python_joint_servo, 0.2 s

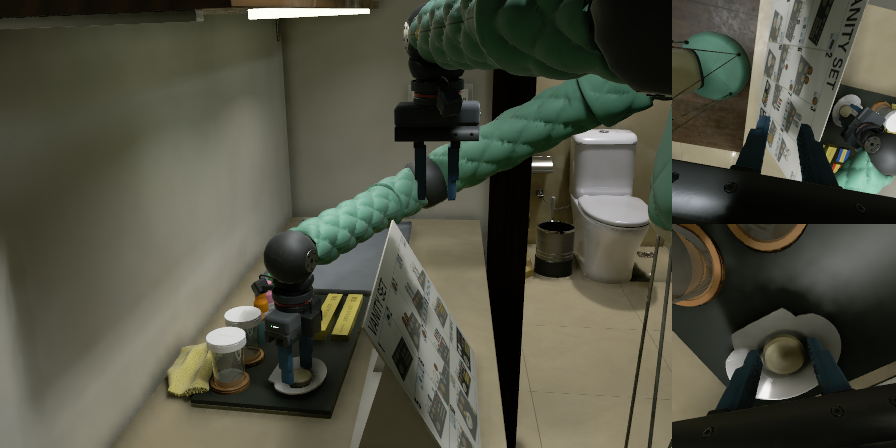R joints 55 30 -71 93 59 -91 -91, 784 -75 36, 1 0 -100, -53 -85 0, 49. L joints 103 39 -96 128 99 -86 -16, 568 57 381, 0 0 -100, 97 -24 -1, 30. Torso joints 859. Base. Camera 740 921 620, -3 -95 -31, -100 5 -4
right.servo_j([0.957, 0.517, -1.233, 1.618, 1.034, -1.586, -1.581])
right.gripper.move(0.049)
left.servo_j([1.801, 0.678, -1.672, 2.235, 1.734, -1.499, -0.274])
left.gripper.move(0.030)
torso.move(0.859)
base.move(0.000, 0.000, 0.000)

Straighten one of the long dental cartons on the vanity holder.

right.servo_j([0.959, 0.519, -1.231, 1.622, 1.036, -1.590, -1.580])
right.gripper.move(0.058)
